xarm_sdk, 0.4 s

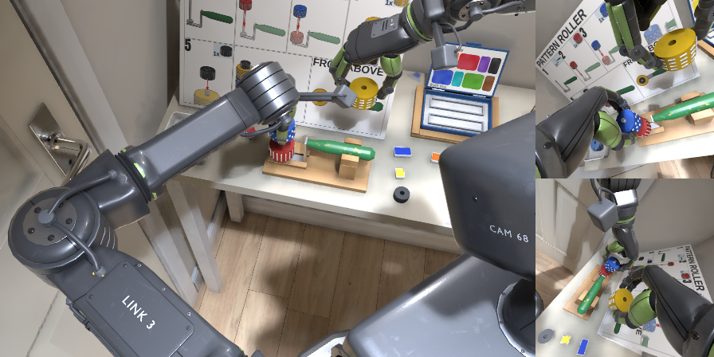R 421 -159 978, 1 -1 -100, 71 71 0, 41, tips 15 17 124, 24 72 125, 6 74 125, -11 43 56, -22 42 51. L 480 -42 907, 0 0 -100, -83 56 0, 41, tips 15 -17 124, 24 -72 125, 6 -73 126, -10 -43 56, -22 -41 51. Base. Camera 39 235 1567, 46 -25 -85, -52 -85 -3
right.set_servo_cartesian([421.0, -159.4, 977.8, 180.0, 0.5, 135.1])
right.set_gripper_position(359)
right.move_thumb(14.7, 17.4, 124.4)
right.move_index(23.7, 72.5, 125.3)
right.move_middle(5.7, 73.5, 125.5)
right.move_ring(-10.5, 42.7, 56.1)
right.move_little(-22.1, 41.7, 50.9)
left.set_servo_cartesian([480.0, -42.3, 907.3, -179.9, 0.0, -123.8])
left.set_gripper_position(361)
left.move_thumb(15.4, -17.0, 124.3)
left.move_index(24.0, -72.4, 125.2)
left.move_middle(6.4, -73.1, 125.6)
left.move_ring(-9.8, -43.1, 56.0)
left.move_little(-21.9, -41.5, 51.0)
base.move(0.0, 0.0, 0.0)

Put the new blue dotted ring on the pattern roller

right.set_servo_cartesian([420.9, -159.5, 977.9, 180.0, 0.5, 135.2])
right.set_gripper_position(223)
right.move_thumb(15.2, 30.4, 122.4)
right.move_index(23.2, 67.4, 124.3)
right.move_middle(5.5, 66.0, 123.4)
right.move_ring(-10.7, 42.9, 56.0)
right.move_little(-21.6, 41.4, 51.0)
left.set_servo_cartesian([479.4, -42.5, 881.4, -179.8, 0.0, -123.8])
left.set_gripper_position(232)
left.move_thumb(15.7, -29.1, 122.3)
left.move_index(23.4, -67.5, 124.2)
left.move_middle(6.4, -66.4, 123.8)
left.move_ring(-9.9, -43.3, 55.8)
left.move_little(-21.7, -41.5, 50.9)
